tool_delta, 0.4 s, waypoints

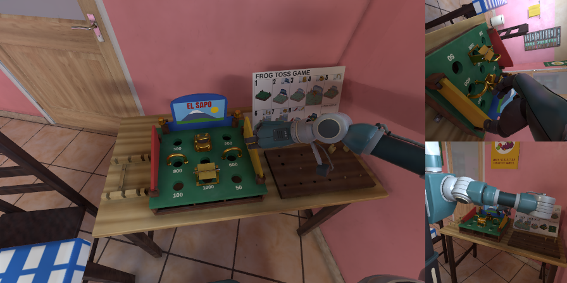R 156 480 397, -12 80 58, -99 -4 -14, 50, tips 15 14 125, 24 79 126, 6 80 125, -10 41 66, -21 39 59. Base. Head -8 50. Camera 672, 0 77 64, 100 0 0

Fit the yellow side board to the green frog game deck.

R528503417500500499501t500499500i500500500m500500500r500499501l500500500 B500500500
